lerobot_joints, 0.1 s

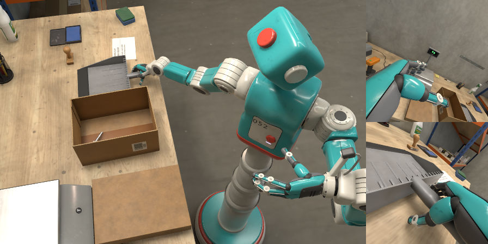R joints -22 28 86 55 29 -31 27, -31 -587 925, 32 -28 -91, -38 -91 14, 54, tips 10 -1 82, 14 63 83, 2 63 83, -8 63 80, -18 63 71. L joints 86 30 -15 88 98 -82 77, 333 66 1434, -27 -95 -16, -96 27 4, 63, tips 10 8 81, 14 -69 82, 3 -70 83, -8 -70 80, -19 -69 68. Torso joints 501. Camera 649 78 1958, -48 -30 -82, -55 83 1
{"right_j1.pos": -22.0, "right_j2.pos": 27.8, "right_j3.pos": 86.4, "right_j4.pos": 54.7, "right_j5.pos": 29.4, "right_j6.pos": -31.4, "right_j7.pos": 26.8, "right_grip.pos": 86, "right_thumb_x.pos": 10.0, "right_thumb_y.pos": -1.3, "right_thumb_z.pos": 81.9, "right_index_x.pos": 13.9, "right_index_y.pos": 63.1, "right_index_z.pos": 82.5, "right_middle_x.pos": 2.3, "right_middle_y.pos": 62.7, "right_middle_z.pos": 82.9, "right_ring_x.pos": -8.1, "right_ring_y.pos": 62.7, "right_ring_z.pos": 80.1, "right_little_x.pos": -17.9, "right_little_y.pos": 62.5, "right_little_z.pos": 70.7, "left_j1.pos": 86.4, "left_j2.pos": 30.2, "left_j3.pos": -15.1, "left_j4.pos": 88.5, "left_j5.pos": 98.3, "left_j6.pos": -82.0, "left_j7.pos": 77.3, "left_grip.pos": 100, "left_thumb_x.pos": 9.9, "left_thumb_y.pos": 7.6, "left_thumb_z.pos": 81.3, "left_index_x.pos": 13.9, "left_index_y.pos": -69.4, "left_index_z.pos": 82.1, "left_middle_x.pos": 2.6, "left_middle_y.pos": -69.7, "left_middle_z.pos": 82.7, "left_ring_x.pos": -8.3, "left_ring_y.pos": -70.2, "left_ring_z.pos": 80.2, "left_little_x.pos": -18.6, "left_little_y.pos": -68.6, "left_little_z.pos": 67.6, "t1.pos": 501.2}

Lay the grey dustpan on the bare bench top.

{"right_j1.pos": -23.2, "right_j2.pos": 26.1, "right_j3.pos": 88.0, "right_j4.pos": 62.2, "right_j5.pos": 27.6, "right_j6.pos": -37.1, "right_j7.pos": 29.6, "right_grip.pos": 85, "right_thumb_x.pos": 10.2, "right_thumb_y.pos": -1.2, "right_thumb_z.pos": 81.9, "right_index_x.pos": 14.0, "right_index_y.pos": 63.8, "right_index_z.pos": 82.8, "right_middle_x.pos": 2.0, "right_middle_y.pos": 61.9, "right_middle_z.pos": 82.2, "right_ring_x.pos": -8.1, "right_ring_y.pos": 62.8, "right_ring_z.pos": 80.1, "right_little_x.pos": -17.9, "right_little_y.pos": 63.3, "right_little_z.pos": 70.4, "left_j1.pos": 86.4, "left_j2.pos": 30.2, "left_j3.pos": -15.1, "left_j4.pos": 88.5, "left_j5.pos": 98.3, "left_j6.pos": -82.0, "left_j7.pos": 77.3, "left_grip.pos": 100, "left_thumb_x.pos": 9.9, "left_thumb_y.pos": 7.6, "left_thumb_z.pos": 81.4, "left_index_x.pos": 13.9, "left_index_y.pos": -69.4, "left_index_z.pos": 82.1, "left_middle_x.pos": 2.6, "left_middle_y.pos": -69.7, "left_middle_z.pos": 82.7, "left_ring_x.pos": -8.3, "left_ring_y.pos": -70.2, "left_ring_z.pos": 80.2, "left_little_x.pos": -18.6, "left_little_y.pos": -68.6, "left_little_z.pos": 67.6, "t1.pos": 501.2}
